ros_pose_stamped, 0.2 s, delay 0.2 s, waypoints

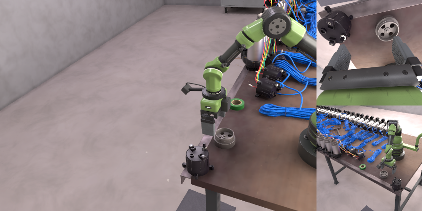R 336 116 127, 0 0 -100, 0 -100 0, 94. Camera 85 830 702, 45 -71 -55, -88 -47 -12
pose: {position: {x: 0.3363, y: 0.1157, z: 0.1266}, orientation: {x: 1.000, y: 0.000, z: 0.001, w: 0.002}}
gripper: {position: 0.0937}

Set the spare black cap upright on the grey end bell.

pose: {position: {x: 0.3598, y: 0.2010, z: 0.1167}, orientation: {x: 1.000, y: 0.000, z: 0.000, w: 0.000}}
